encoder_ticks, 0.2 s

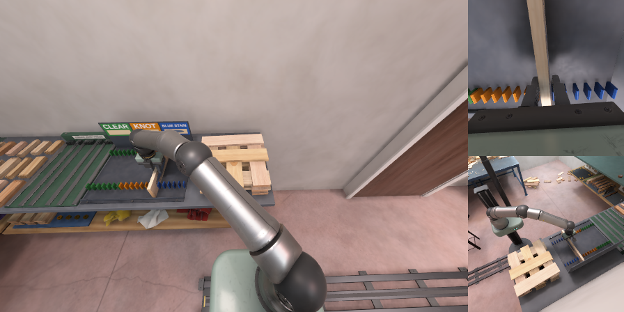R joints -42 65 14 49 -12 65 53, 516 533 78, 0 6 -100, 0 -100 -6, 21. Torso joints 579. Base. Camera 12 148 738, 67 -2 -74, -3 -100 0
1572,2790,2211,2603,1912,2785,2648,21,579,0,0,2048

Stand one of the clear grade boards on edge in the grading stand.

1572,2789,2212,2602,1913,2787,2647,30,579,0,0,2048
